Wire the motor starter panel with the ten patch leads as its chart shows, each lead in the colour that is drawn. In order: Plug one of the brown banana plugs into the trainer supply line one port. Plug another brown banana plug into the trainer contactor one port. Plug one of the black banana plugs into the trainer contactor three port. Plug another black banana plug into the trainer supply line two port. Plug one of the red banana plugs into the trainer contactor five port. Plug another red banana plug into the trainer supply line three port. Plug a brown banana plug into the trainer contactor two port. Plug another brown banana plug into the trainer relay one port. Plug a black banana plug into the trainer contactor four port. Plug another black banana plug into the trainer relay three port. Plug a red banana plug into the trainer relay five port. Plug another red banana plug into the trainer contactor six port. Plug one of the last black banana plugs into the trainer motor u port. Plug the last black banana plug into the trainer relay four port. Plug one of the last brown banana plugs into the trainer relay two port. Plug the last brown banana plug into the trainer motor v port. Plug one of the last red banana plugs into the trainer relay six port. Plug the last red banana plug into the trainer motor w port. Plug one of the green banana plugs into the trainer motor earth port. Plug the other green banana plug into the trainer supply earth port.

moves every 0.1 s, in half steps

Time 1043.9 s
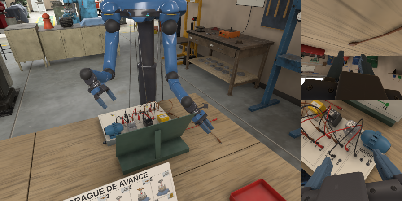C531 R437662511557579476462500408094e420647597 L593700486561561449564500577036e542655593

hold
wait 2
R502500499 L502500501
hold
hold
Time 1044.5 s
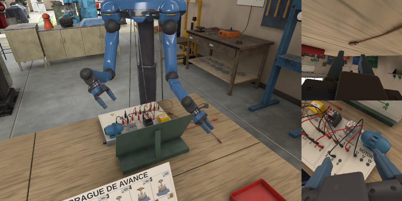C531 R437662511557579476462500408094e421647597 L594700486561561449564500577036e542655593

hold
L501498502491488511500
L503500503481474522500
L506500505477466528500
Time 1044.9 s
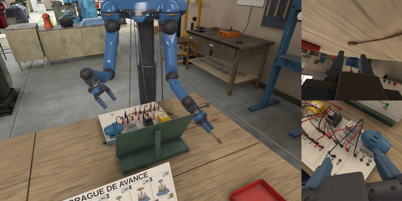C531 R437662511557579476462500408094e421647597 L594700486560563451553514584036e542655593

L506502505474460533500
L505500503473458535500
L503500503472458533500
L504500505472456533500
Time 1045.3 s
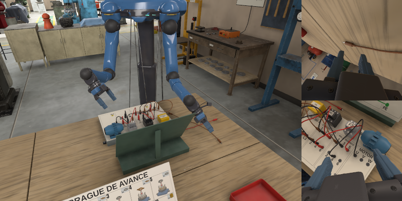C531 R437662511557579476462500408094e421647597 L595700487558569457516542589036e543654591

L504502505472454533500
L504502505472454533500
L502502506472454533500
L501502504472454533500
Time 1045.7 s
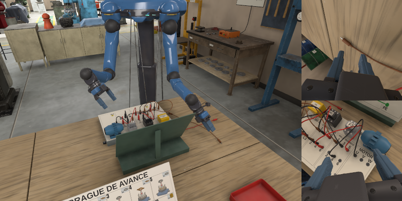C531 R437662511557579476462500408094e421647597 L596701488554575461473559576036e544653589

L503502503474454533500
L501504504473454531500
L501504504473454531500
L501502504476452532500
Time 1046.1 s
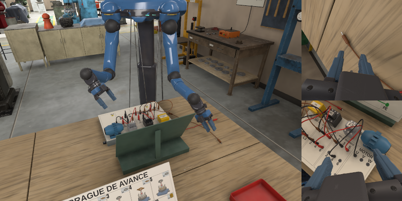C531 R437662511557579476462500408094e421647597 L596702489549580464435561546036e545653587

L501502504476452532500
L501502504476452532500
L501502504476452532500
L501502502476452532500
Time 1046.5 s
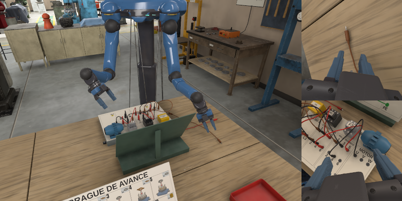C531 R437662511557579476462500408094e421647597 L596702490541584466411546506036e547652586

L501504502476452532500
L501504502478452531500
L501502502478452531500
L500500500478452531500
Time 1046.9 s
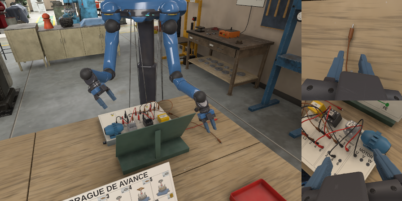C531 R437662511557579476462500408094e421647597 L596703490533587464409521465036e549652586

L500502500478452531500
L502500499478452531500
L502500501478450531500
L502500499478450533500
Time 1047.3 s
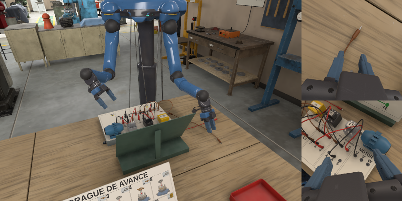C531 R437662511557579476462500408094e421647597 L596703490526588461427491432036e550652586

L502500499480452533500
L502498499480452531500
L504498499478452531500
L504498499478452533500
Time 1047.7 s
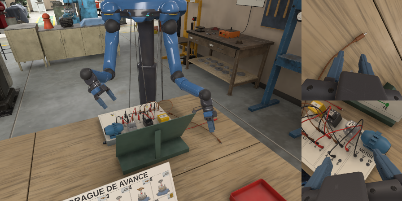C531 R437662511557579476462500408094e421647597 L597703489519587455463464414036e551652588

L502498501478452533500
L504496501478452533500
L504494499480452533500
L504494499480452533500
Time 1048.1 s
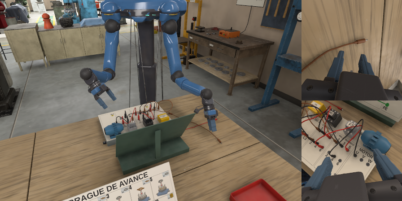C531 R437662511557579476462500408094e421647597 L598702489515584448507446416036e551653590

L504494501478452533500
L504494501479452535500
L504494501481452535500
R501498502 L504492501481452535500
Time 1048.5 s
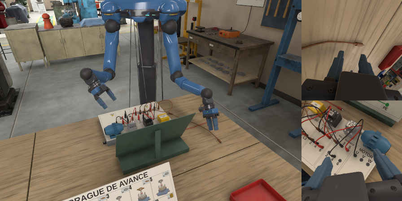C531 R437662511557579476462500408094e420647597 L599701489514579441551443436036e551654593

L504492501479454535500
L504492501479454535500
L504492501480454537500
L505492503478456538500
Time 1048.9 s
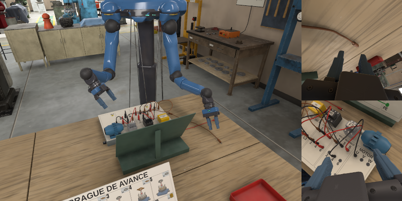C531 R437662511557579476462500408094e421647597 L600699489515573434584455469036e550655596

L505494503478456538500
L505494503478456538500
L505494503478458538500
L505496503479460535500
